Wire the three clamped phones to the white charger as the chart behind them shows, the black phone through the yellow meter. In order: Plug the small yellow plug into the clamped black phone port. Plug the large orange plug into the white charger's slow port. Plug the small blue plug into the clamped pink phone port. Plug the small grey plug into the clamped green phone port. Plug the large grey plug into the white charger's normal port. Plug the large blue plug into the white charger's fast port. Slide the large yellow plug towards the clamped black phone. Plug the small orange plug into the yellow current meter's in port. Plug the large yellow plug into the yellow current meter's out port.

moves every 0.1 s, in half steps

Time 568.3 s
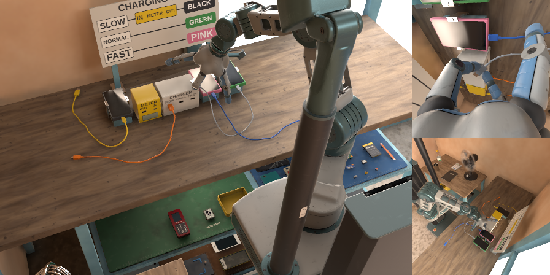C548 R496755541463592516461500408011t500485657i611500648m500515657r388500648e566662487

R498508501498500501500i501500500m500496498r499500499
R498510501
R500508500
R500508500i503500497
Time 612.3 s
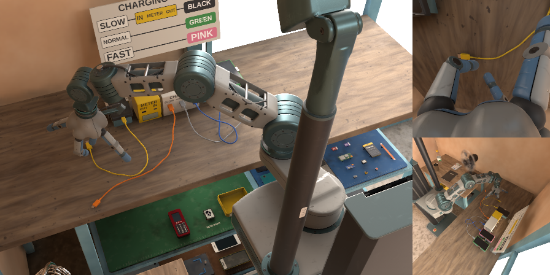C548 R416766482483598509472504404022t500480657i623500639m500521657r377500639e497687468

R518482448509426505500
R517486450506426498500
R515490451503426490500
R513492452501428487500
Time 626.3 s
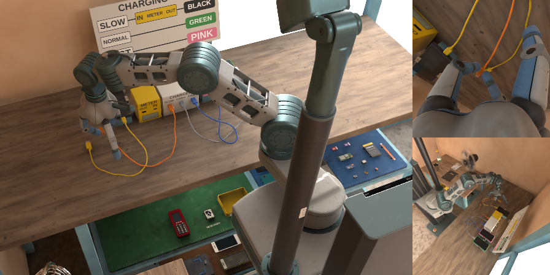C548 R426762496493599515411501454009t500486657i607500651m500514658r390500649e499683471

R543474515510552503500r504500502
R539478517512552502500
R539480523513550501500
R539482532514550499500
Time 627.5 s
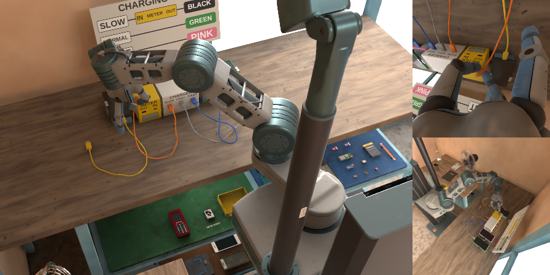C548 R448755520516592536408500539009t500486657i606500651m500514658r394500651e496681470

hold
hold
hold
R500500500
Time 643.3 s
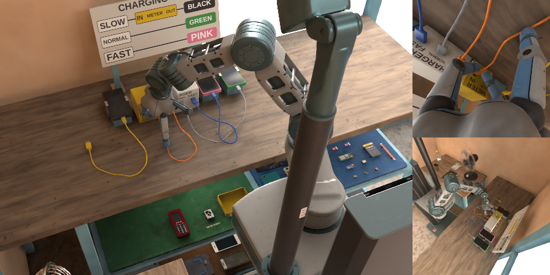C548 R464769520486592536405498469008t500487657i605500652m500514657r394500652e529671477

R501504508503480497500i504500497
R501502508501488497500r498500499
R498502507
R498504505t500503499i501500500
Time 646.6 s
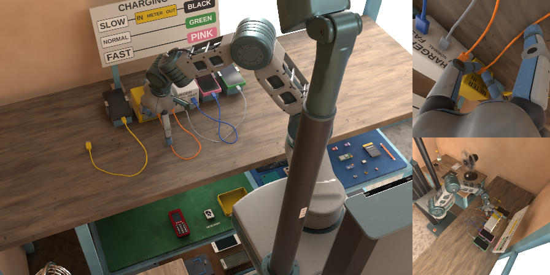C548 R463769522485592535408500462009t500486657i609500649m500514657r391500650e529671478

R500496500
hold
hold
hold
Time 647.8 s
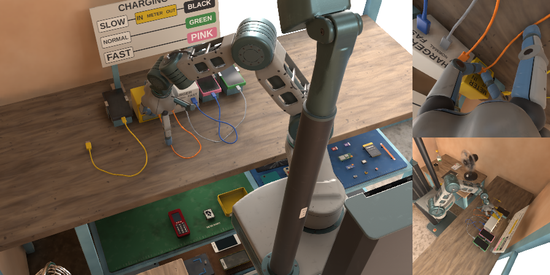C548 R463769522484591538408500462006t500488656i608500651m500512657r399500654e530671478

hold
Ri492500504
hold
hold
R500502504
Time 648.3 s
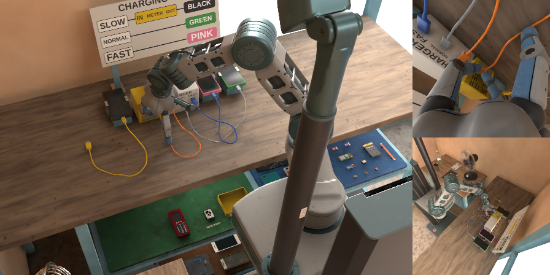C548 R463769522484591538408500462006t500488656i605500652m500512657r400500654e530671478

R498504507
R498504507
R497504508503500501500
R497504510
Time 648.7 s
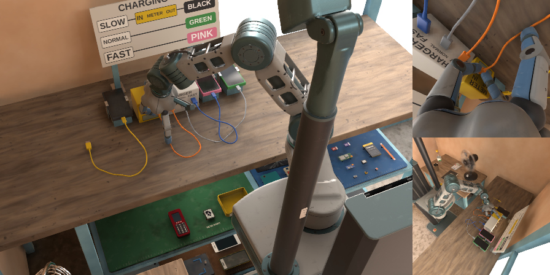C548 R463769522484591538408500462005t500488656i605500652m500512657r400500655e529671478

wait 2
R497504510
R496504512
R497506514
R496506517e502512506
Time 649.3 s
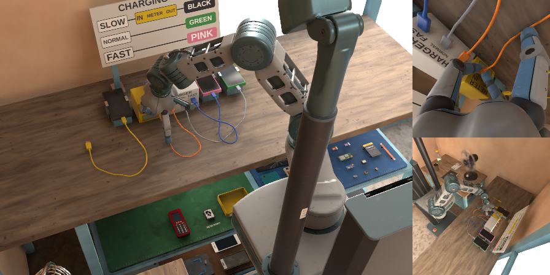C548 R463769523484591538408500461005t500488656i605500652m500512657r400500655e529671478

R495506519e500512506
R495506519
R494506522
R494506522
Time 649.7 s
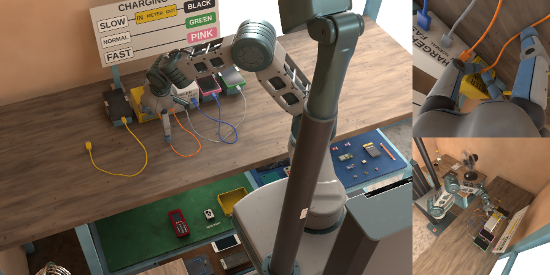C548 R462769524484591538408500461005t500488656i605500652m500512657r400500655e529672479

R495506521
R497506519
hold
hold
R498504507
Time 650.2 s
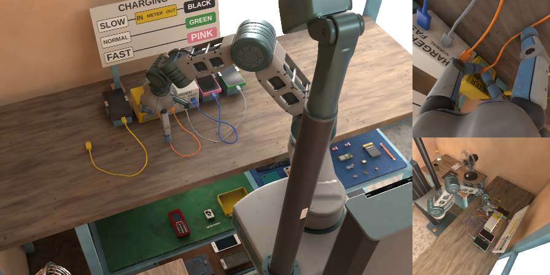C548 R462769524484591538408500461005t500488656i605500652m500512657r400500654e529672479

R501504497m500466475
R500504496t500516490i501500500m500474482r496500498
Rt500504497i511500493m500490494r489500494
R499504498t500496501i514500490m500503500r479500486
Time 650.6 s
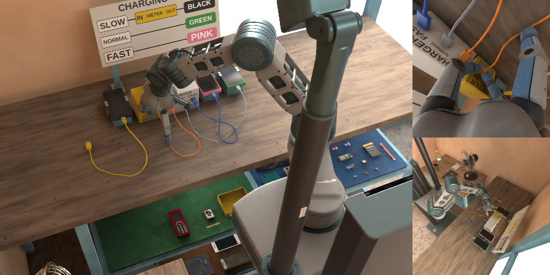C548 R463769524484591538408500462007t500487656i607500651m500513657r393500651e530672478

Rt500495502i515500489m500505501r480500486
Rt500495502i516500488m500505501
Ri514500489
Rt500499500i512500489m500501500
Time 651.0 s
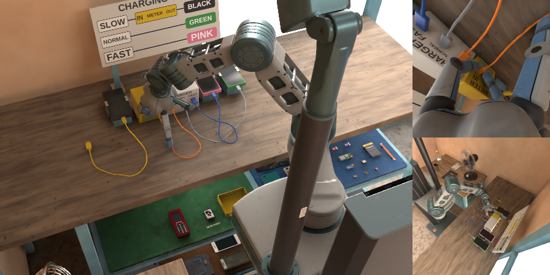C548 R462770523484591539408500462018t500482658i624500638m500518658r377500639e529672478

Ri505500495r499500499
Ri499500500r499500499
R500498500t500501500i497500503
R501480497i497500503
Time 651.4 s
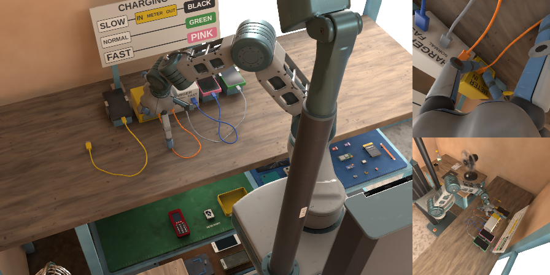C548 R462769523484591539408500462017t500482658i625500637m500518658r376500638e529672478

R501460491t500495500m500505500
R496436480498500501500
R486428469494500502500m500504500
R457452457484500504500t500499500
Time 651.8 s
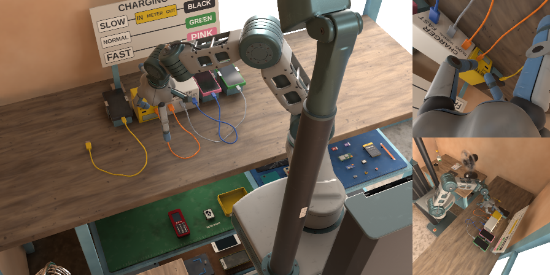C548 R460756518482591536408497462026t500477658i624500638m500522658r376500638e533668476

R430486448477500507500
R413508444472500507500
R413512444474500504500
R413512444474502495500
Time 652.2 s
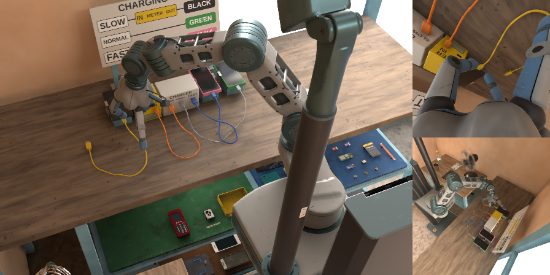C548 R444757506480596519408488464026t500478658i624500638m500523658r376500638e524671476

R411512445476504488500
R411512445477504481500
R417514447480504478500
R427518458484502481500
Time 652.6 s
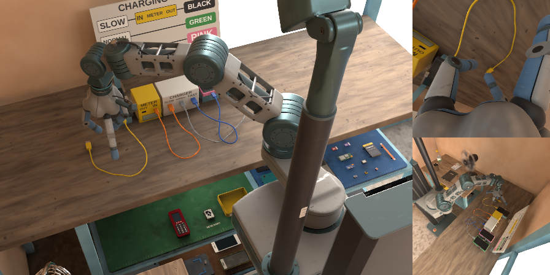C548 R426760494495600504405496468026t500478658i624500638m500523658r376500638e502682475

R440524472488502485500
R462528491494502491500
R477528503
R489518504
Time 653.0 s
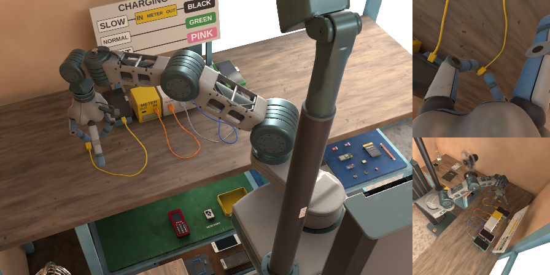C548 R419766492501600500405501469026t500478658i624500638m500523658r376500638e488692474

hold
hold
hold
hold
R491510504
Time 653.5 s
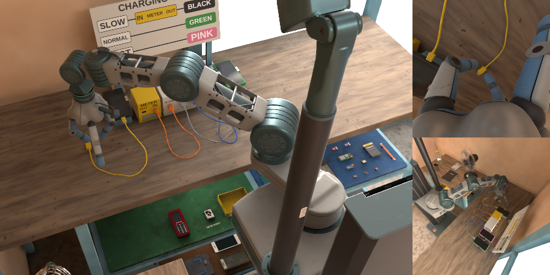C548 R419766493500600501405500469026t500478658i624500638m500523658r376500638e488693474

R483522507498498501500
R475532508
R473534508
R475536508
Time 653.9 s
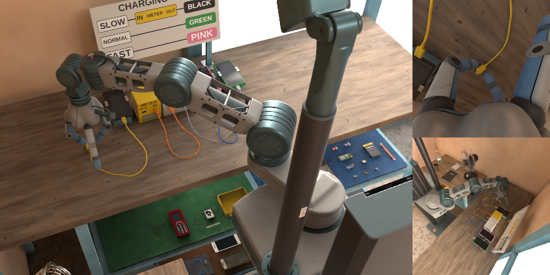C548 R414772494500600500405500468026t500478658i624500638m500523658r376500638e483699474

R480536508501498502500
R486528508
R493520503
R497512499500500500500
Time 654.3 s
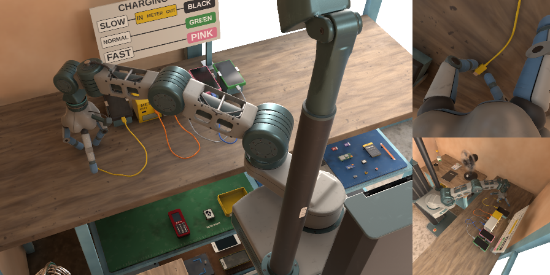C548 R411778495500600500406499467026t500478658i624500638m500523658r376500638e480705474

hold
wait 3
R501500502
Rt500505500m500495500
hold
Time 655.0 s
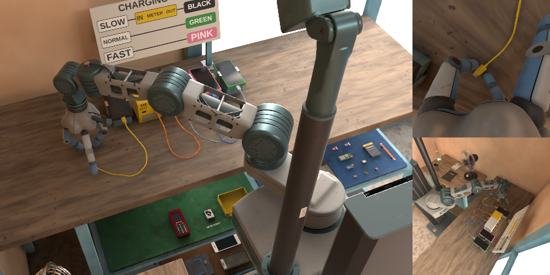C548 R411778495500600500406500467022t500480658i624500638m500521658r376500638e480705474

Rt500505500m500495500
Rt500505500m500495500
Rt500505500m500495500
Rt500505500m500495500
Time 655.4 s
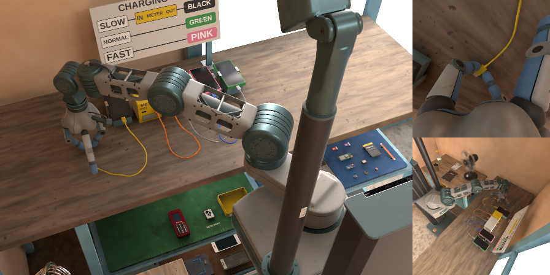C548 R411778495500600500406500467012t500485658i624500638m500516658r376500638e480705474

Rt500502499i499500501m500497498
Ri496500503r502500502
Ri495500504m500497497r503500502
Ri495500504r503500503
hold
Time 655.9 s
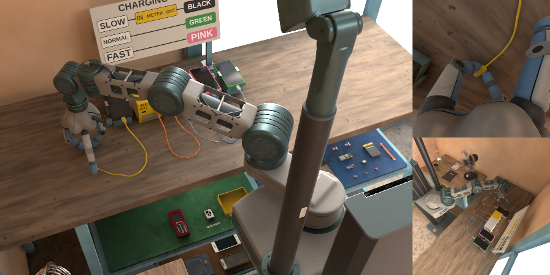C548 R411778495500600500406500467012t500485658i620500641m500516657r379500640e480705474

Ri498500502m500497499r504500503
Ri498500502r502500502
hold
R500492500t500502498i498500502m500495498r503500502
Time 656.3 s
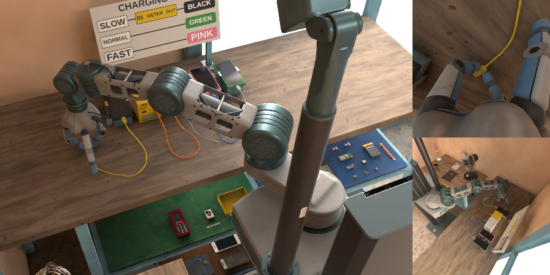C548 R411778495500600500406500467012t500485658i617500644m500517658r381500643e480705474

R500476500i497500502r502500501
R512458502505506502500t500503499i496500503r502500501e518472497
R532446505515514505500t500503499i498500502m500495498r504500503
R553440509522524506500i497500502r505500504
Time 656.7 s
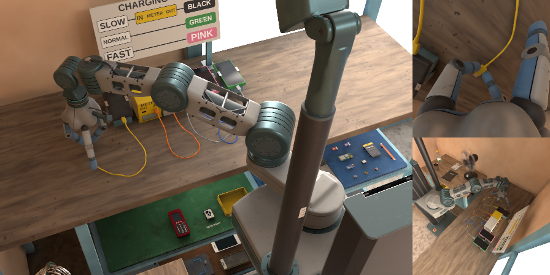C548 R413771496498600504404499471012t500485657i614500646m500516657r384500645e484699473

R566442515523532504500i498500501
R570450519523538499500i500500499
R572454525523540497500i499500500
R570458530521542498500
